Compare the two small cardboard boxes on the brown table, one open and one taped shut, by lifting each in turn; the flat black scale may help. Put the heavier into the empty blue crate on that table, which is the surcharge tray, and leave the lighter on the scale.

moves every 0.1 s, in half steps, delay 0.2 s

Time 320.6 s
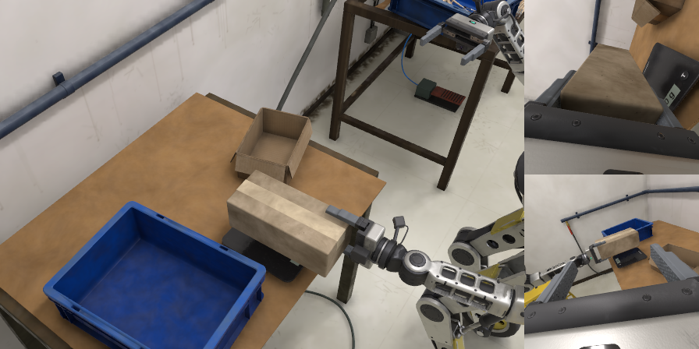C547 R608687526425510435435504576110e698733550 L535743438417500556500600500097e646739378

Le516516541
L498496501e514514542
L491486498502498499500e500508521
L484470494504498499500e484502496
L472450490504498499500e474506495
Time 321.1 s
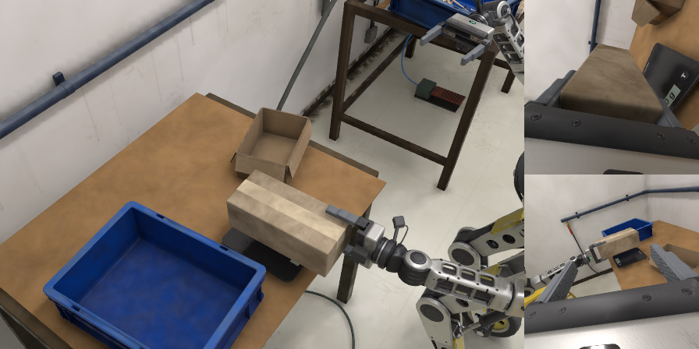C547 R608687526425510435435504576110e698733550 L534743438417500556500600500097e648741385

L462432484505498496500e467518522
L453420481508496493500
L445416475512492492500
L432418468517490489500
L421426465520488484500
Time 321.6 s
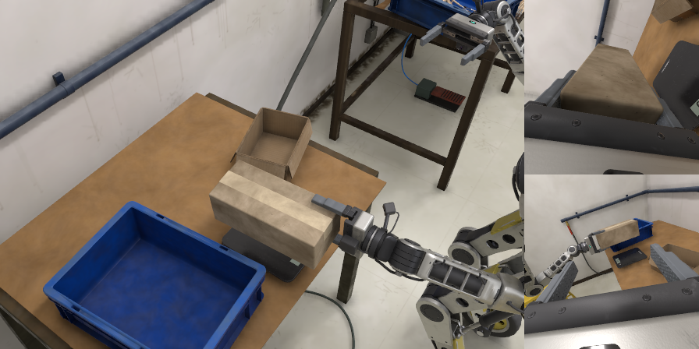C547 R608687526425510435435504576110e698733550 L525727434416501554505600506097e641745389

L409442460527484477500
L401456456531480472500
L398464453535480469500
L397468454535480469500
L397470454535478469500
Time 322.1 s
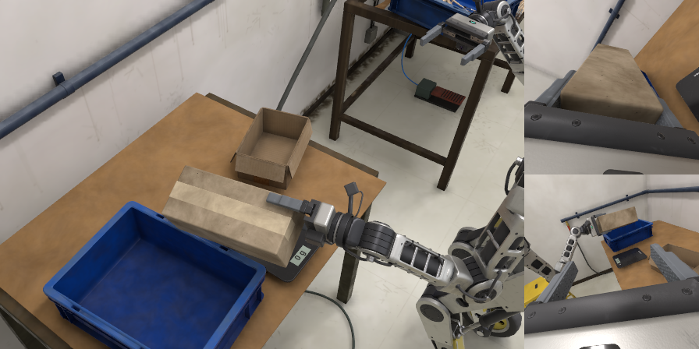C547 R608687526425510435435504576110e698733550 L501711423410509542524592530097e613748402

L397470454536478468500
L397470454536478468500
L397470455535480469500
L405472459531480472500
L416476464528482475500
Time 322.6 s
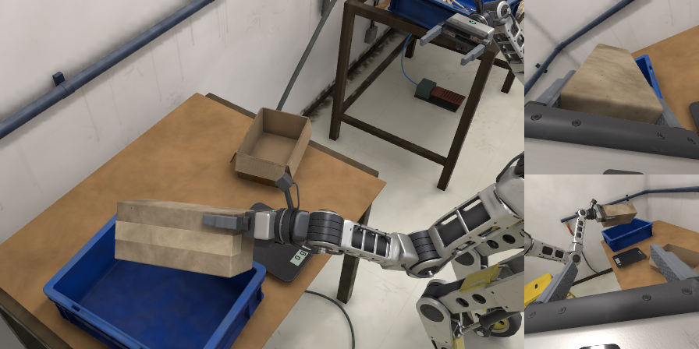C547 R608687526425510435435504576110e698733550 L473703410408525530539566564097e582734410

L440484474522488481500
L462490484513492488500
L483496492
L496498499
hold
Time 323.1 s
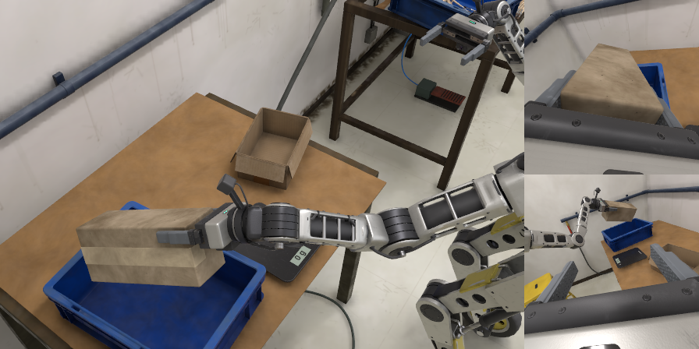C547 R608687526425510435435504576110e698733550 L457699402411537526541543580097e565715410

hold
R500504500 L501502502
R500514500e500514500 L501512502e500514494
R500528500e501530502 L500528500500500500500e500530494
R500542500e500542500 L498544501e499540498
R500552500e505546494 L498550501e502546501
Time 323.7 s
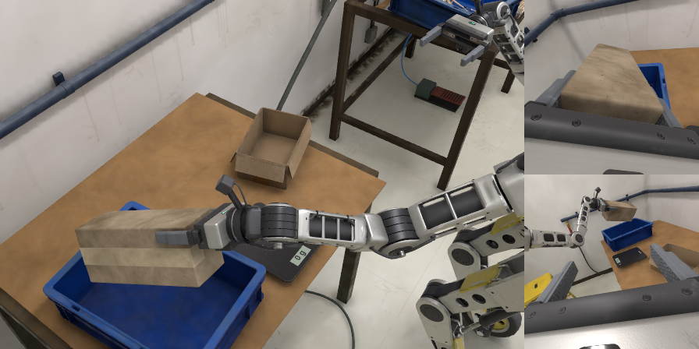C547 R608688526425510435435504576110e698734550 L457700402411537525541544580097e564715410

R500552500e505546494 L500548500e502546499
R500544500e502542499 L502542499e502544499
R500538500e499540502 L502538499e500540500
R502540499e500540500 L500540500e500540500
R502540499e500540500 L500540500e500540500
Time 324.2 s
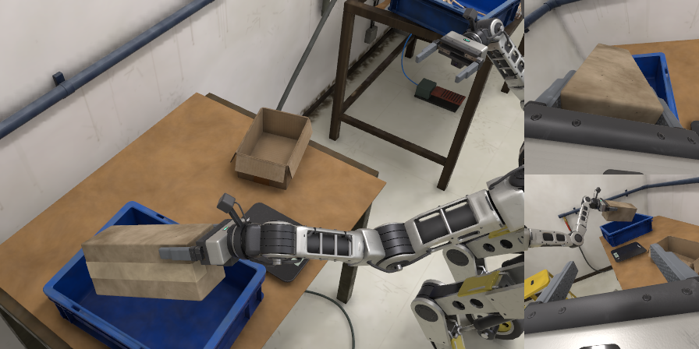C547 R608701526425510435435504576110e699746549 L456712402411537525541543580097e565727409

R500540500e500540500 L500540500e500540500
R500538500e498540501 L500536500e500540500
R500534500e495538506 L500532500e498536499
R500520500e494530508 L500520500e496528499
R500508500
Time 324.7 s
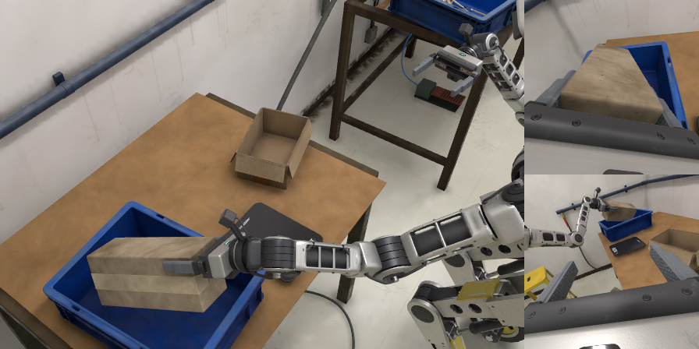C547 R608711526425510435435504576110e699757549 L456723402411537525541543580097e565738409

hold
hold
hold
hold
L500504500
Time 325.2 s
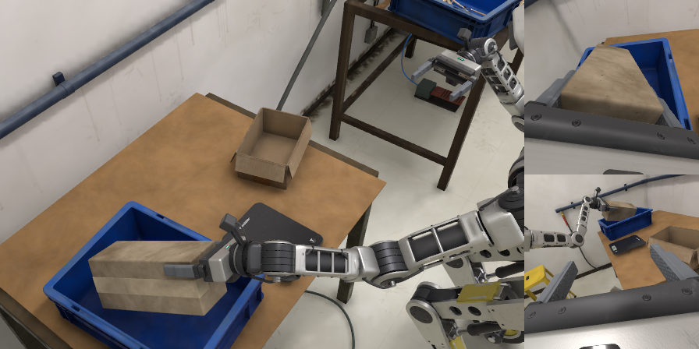C547 R608714526425510435435504576110e698761550 L456726402411537525541543580097e564741409

L500510500
L501522502
L500530500
L499538496495500497500
L496542493490498495500
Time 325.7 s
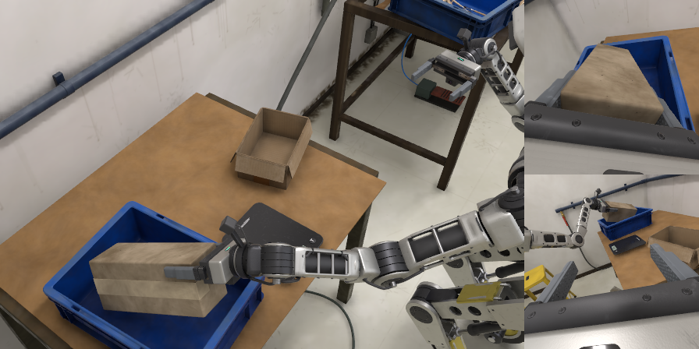C547 R608714526425510435435504576110e698761550 L456728402411537525541543580097e565743409

L492542488485496492500
L491548484479496485500
L486550481476496484500
L486560479473492481500
R498500501 L484562482473492481500
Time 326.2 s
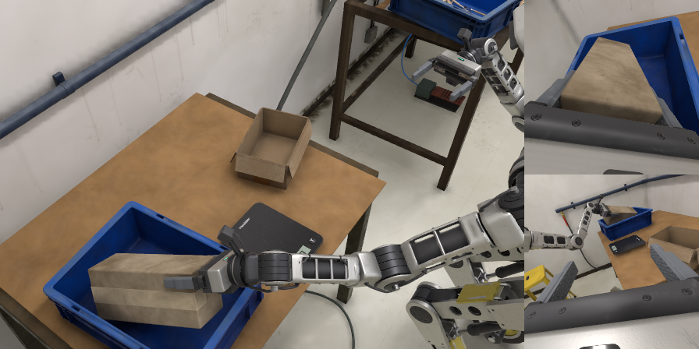C547 R608714526425510435435504576110e698761550 L455737400411541520540549577096e566744408

L483562484475490480500
L480564483475486480500
L481562485473484479500
L484556488470482482500
L490548495471486486500
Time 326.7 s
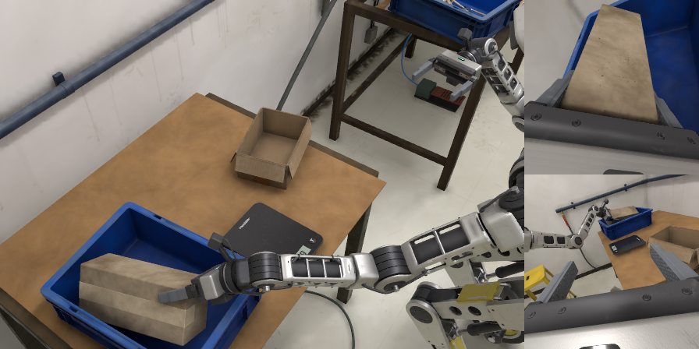C547 R608714526425510435435504576110e698761550 L450747395412547505537561570097e566743407

L496536499478490488500
L498526501485496492500
L500518500491498490500
L502516501
hold
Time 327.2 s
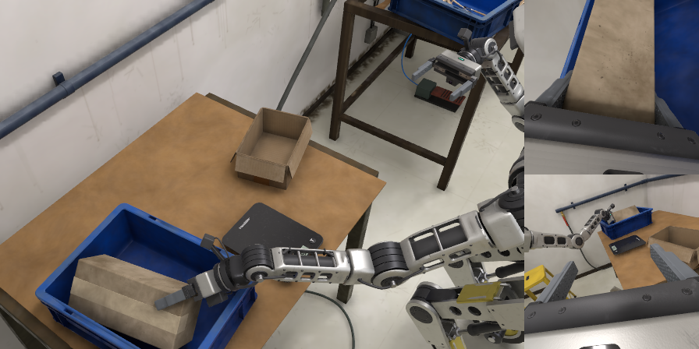C547 R608714526425510435435504576110e698761550 L448754393413547487530573561097e565743409

hold
L502514499497500488513
hold
L500508500
hold
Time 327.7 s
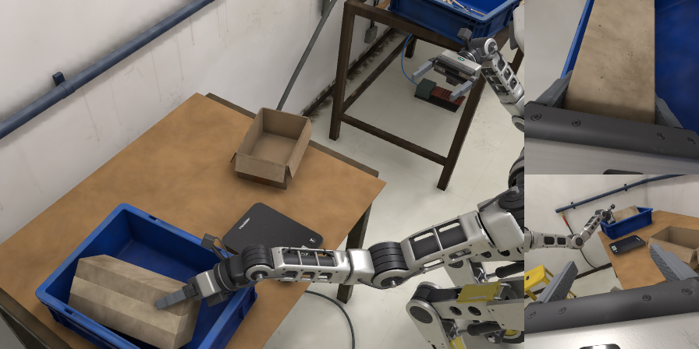C547 R608714526425510435435504576110e698761550 L448755394413548486531574560108e566744409

hold
L503498503
L505492509
L509484516
L513478523
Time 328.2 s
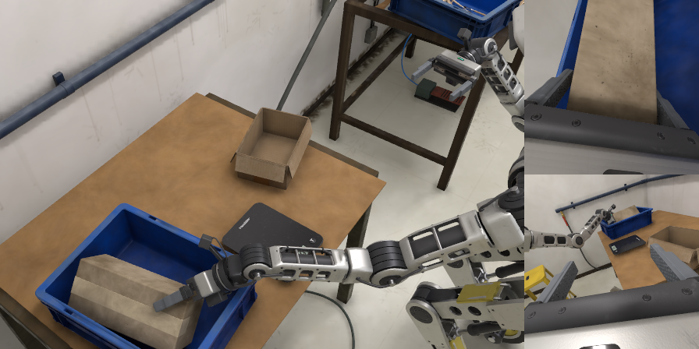C547 R608714526425510435435504576110e698761550 L448756394415551485533573560110e565742410

L519470530
L520468534e506510513
L517468530e505508511
L514474527
L510482520
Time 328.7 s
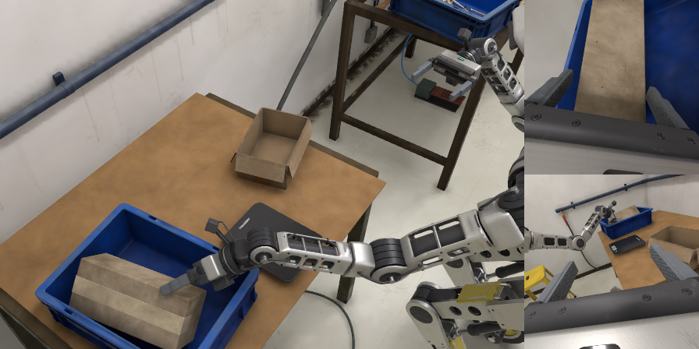C547 R608714526425510435435504576110e698761550 L452749400415551485533573560110e566745413

L507488510
L504494505
hold
hold
hold
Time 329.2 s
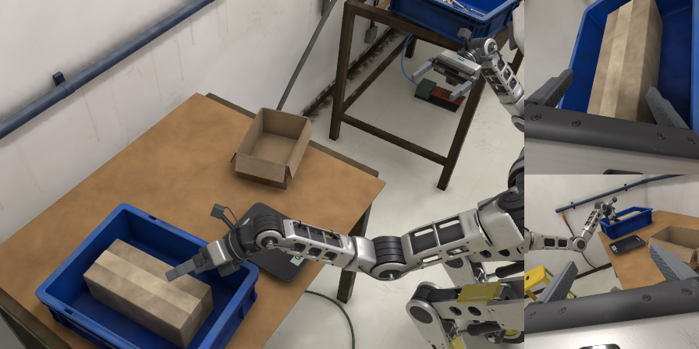C547 R608714526425510435435504576110e698761550 L454745405415551485533573560110e567746415

R500496500 L500496500
R500486500e500486500 L500486500e499484498
R500472500e501470498 L500470500e499468498
R500458500e500458500 L499458498e500456500
R500448500e497452505 L500450500e496452501
R500446500e496452507 L500446500e496452501
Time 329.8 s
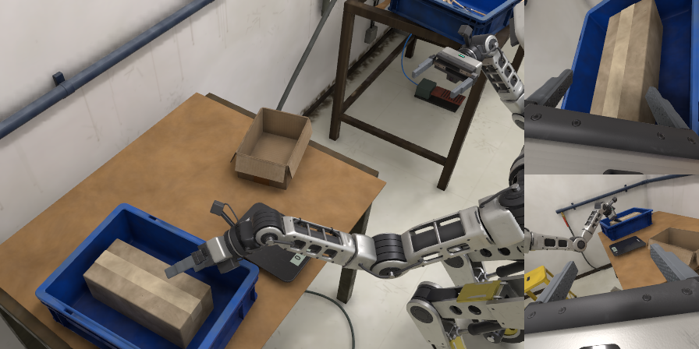C547 R608711526425510435435504576110e698757550 L454741405415551485533573560110e567742415

R500454500e499456502 L500452500e498456501
R500458500e500458500 L500458500e500458500
R500458500e500458500 L500460500e500458500
R500460500e500460500 L500460500e500458500
R500462500e501460498 L500460500e500460500
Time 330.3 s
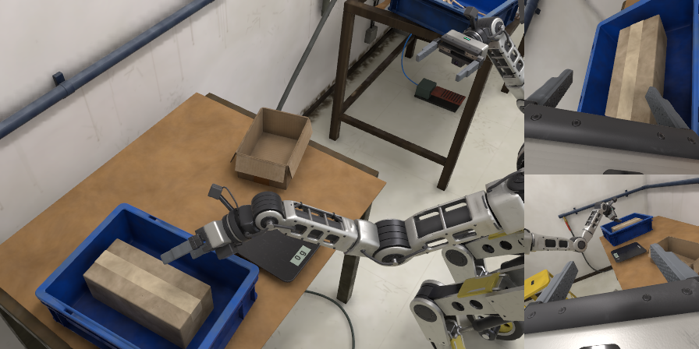C547 R608699526425510435435504576110e697745551 L454729405415551485533573560110e566730415

R500462500e501460498 L500462500e500458500
R500468500e504464493 L500470500e504462499
R500482500e506476492 L500484500e504476499
R500496500
hold
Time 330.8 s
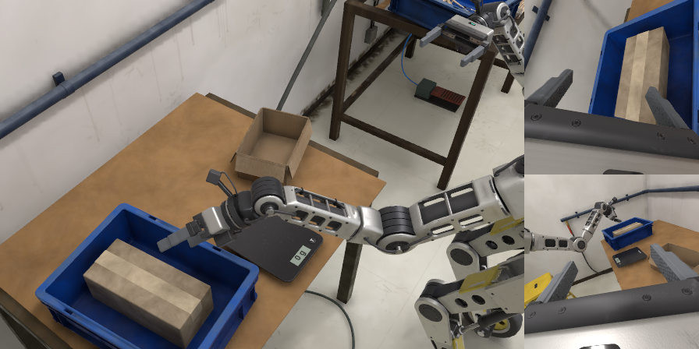C547 R608687526425510435435504576110e698734551 L454718405415551485533573560110e567719415

hold
hold
L501498502
L506502513501498498500
L514506527505498494493
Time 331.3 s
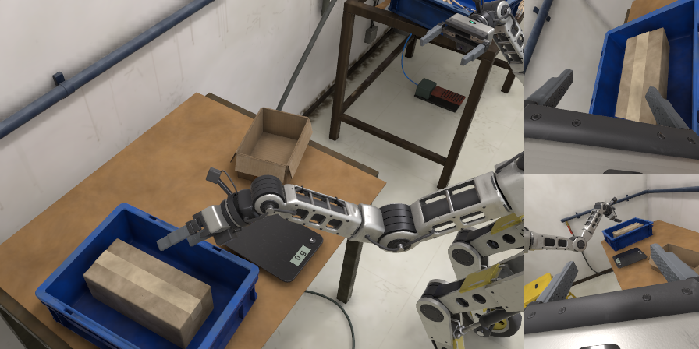C547 R608687526425510435435504576110e698733550 L454717405415551485533573560110e567718415

L529510550512496490500
L542516571516492485492
R500500500 L552520591520490482500
L557522602523490479494e518506559
L560522605525490478500
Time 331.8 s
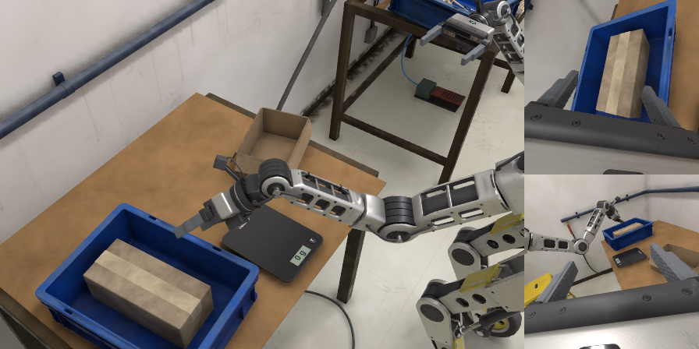C547 R608687526425510435435504576110e698733550 L461720418421559487537564568095e569720422

L560522605525490478493
L559524608522490477500
L559522608522490477492
L561522607523490479500e525492555
L561522607525490478493
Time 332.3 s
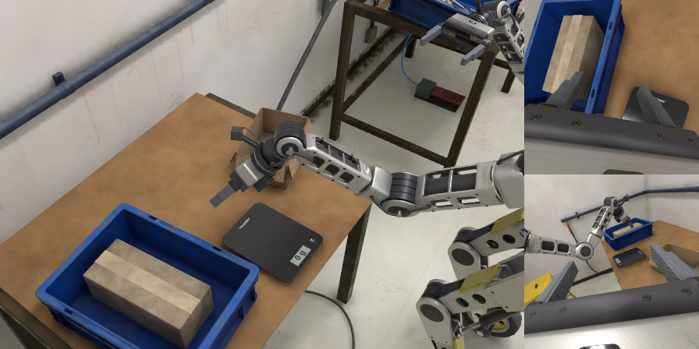C547 R608687526425510435435504576110e698733550 L477726446435576495540539583074e575720440

L560522605525490478500
L561522607523490479494
L560524603521492479500
L554528597520492482500e535482548
L545538583513494488500e544482551
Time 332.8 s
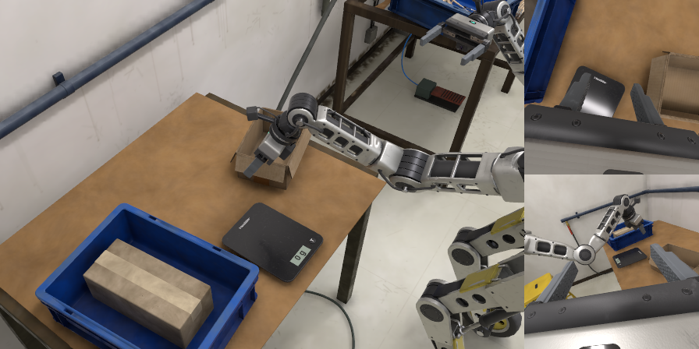C547 R608687526425510435435504576110e698733550 L493732475451587508536512592061e582717455

L537544568508498493500e548482550
L525534543e535488533
L509516516e517496514
hold
L499500498
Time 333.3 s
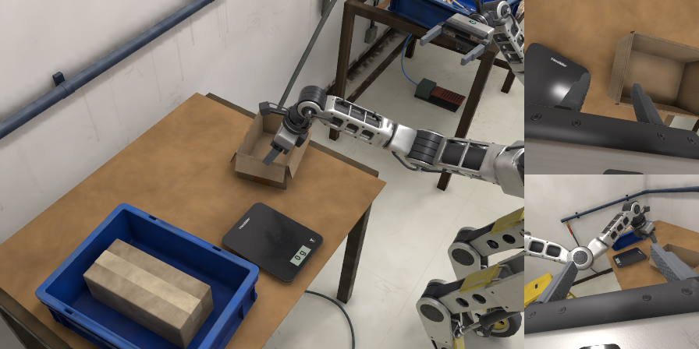C547 R608687526425510435435504576110e698733550 L503741493458589515534500594061e593713467

hold
hold
L501506504500502500500
L502512508500506500500
L505524515500510500500e499512490
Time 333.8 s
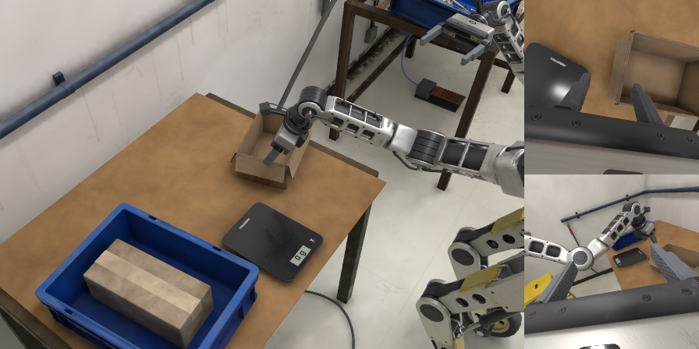C547 R608687526425510435435504576110e698733550 L503742493457589515534500594061e593713468

L504534522500514500500e494520481
L501544523500516500500
L496548522500514500500
L488546516
L484542511
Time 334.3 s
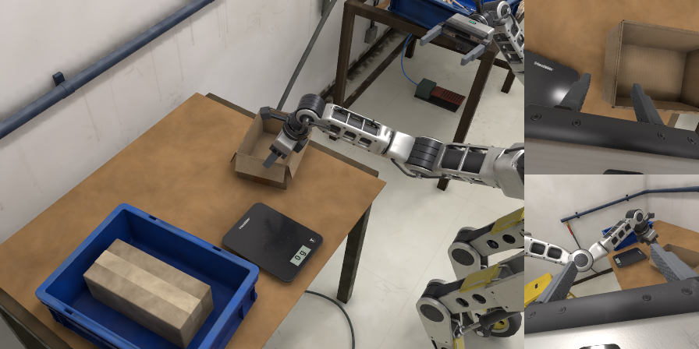C547 R608687526425510435435504576110e698733550 L503750498460589519544501590061e593716465

L483536505
L485530505
L489520505
L494512502
L498504501
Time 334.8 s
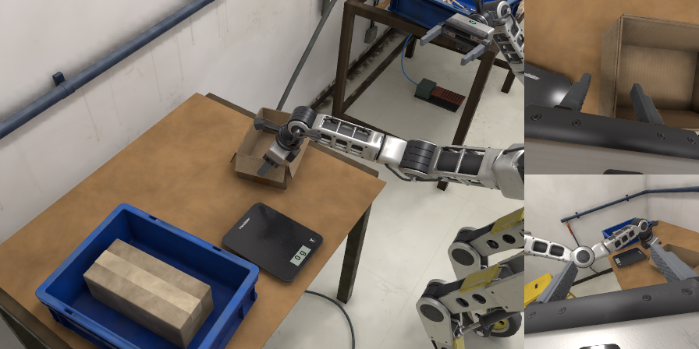C547 R608687526425510435435504576110e698733550 L499760500460589520546500589061e588716462

L500502500
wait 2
L500500500500502500460
L500500500500502500460
L500500500500500500460
L500500500500500500469
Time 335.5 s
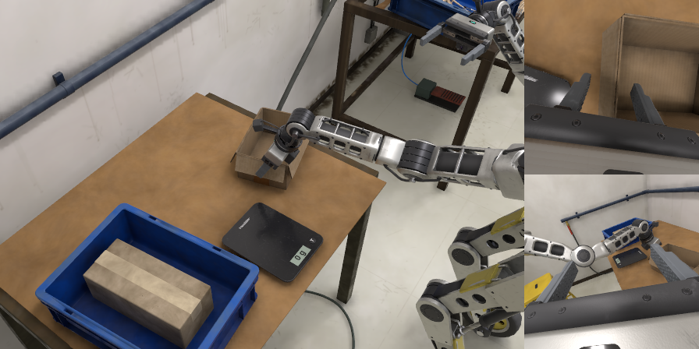C547 R608687526425510435435504576110e698733550 L499761500460589521546500589061e587716461

hold
hold
L500498500
L500488500
L500474500
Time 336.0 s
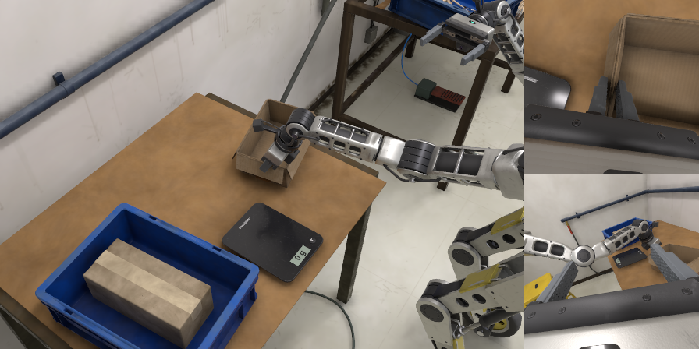C547 R608687526425510435435504576110e698733550 L499761500460589521546501589014e587716461

L501454502
L499436496
L494430473
L491438442
L486464412502502499500
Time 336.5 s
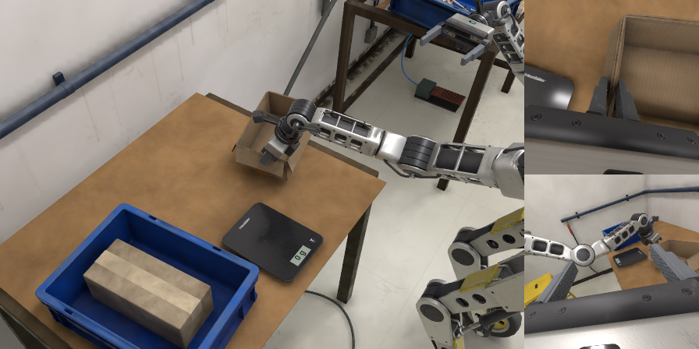C547 R608687526425510435435504576110e698733550 L499752500460589521547501589014e588714463

L483490394
L481502387500502500500
L481500387
L483502386500502500500
L482502384500502500500
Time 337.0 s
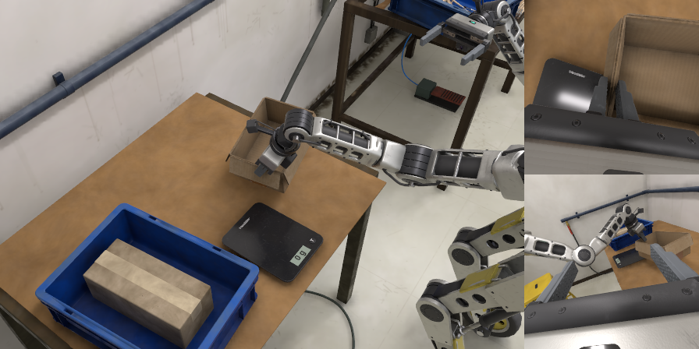C547 R608687526425510435435504576110e698733550 L496744477460589522548500588014e586717458

L482502384500502500500
L482500389500502500500
L484500396500502500500
L487500406500502500500
L490500432
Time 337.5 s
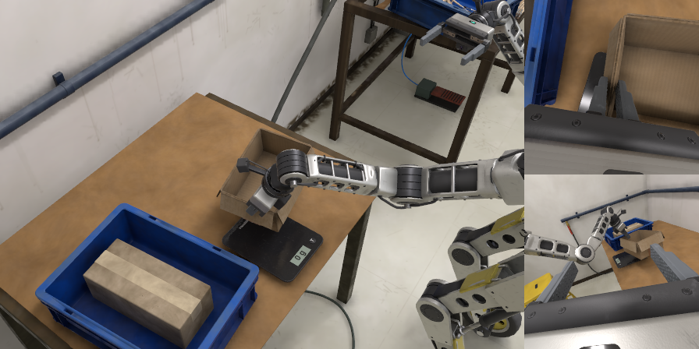C547 R608687526425510435435504576110e698733550 L491744446460589523550500587014e579721446

L494500460
L497500482
hold
hold
hold
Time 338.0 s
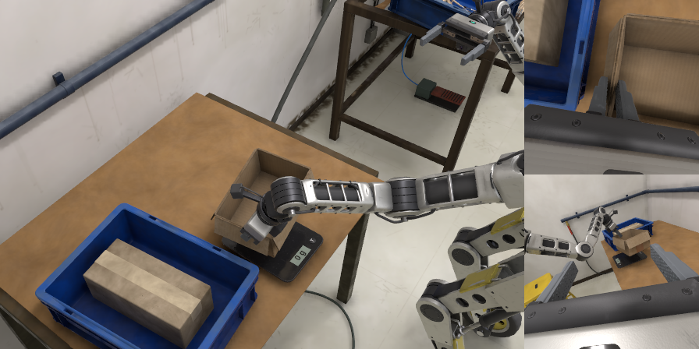C547 R608687526425510435435504576110e698733550 L489744430461589523551501586014e575721438

hold
L501504502498502501500
L499512502496504501500
L499524502491506505500
L496532501486508508500
L497540503484508509500
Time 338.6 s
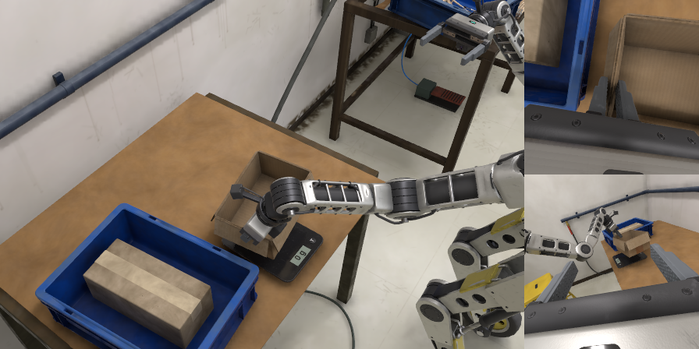C547 R608687526425510435435504576110e698733550 L489745430461589522552502585014e575722438

L497542503484508509500
L499534502
L500522500497502503500
L500514500
L500508500500500500524
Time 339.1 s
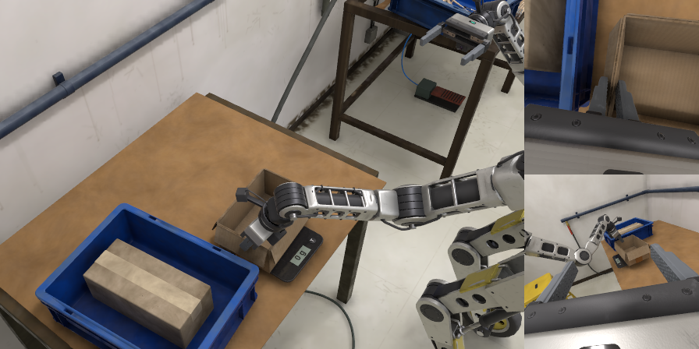C547 R608687526425510435435504576110e698733550 L488755431456589513557517581014e580727438

L500506500
hold
hold
hold
hold
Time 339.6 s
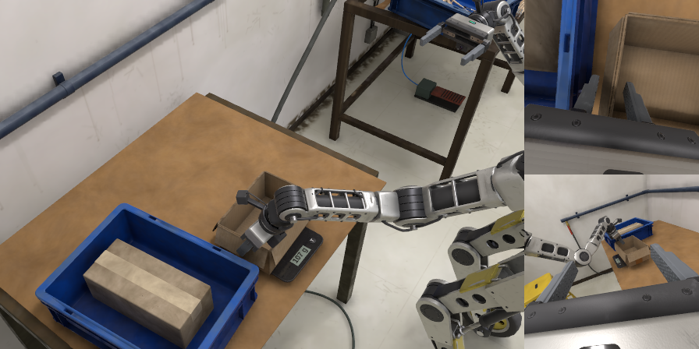C547 R608687526425510435435504576110e698733550 L488757431455589512557518580038e581728438

L504492499
L508482498
L515468495
L523454493500500500510
L527438492
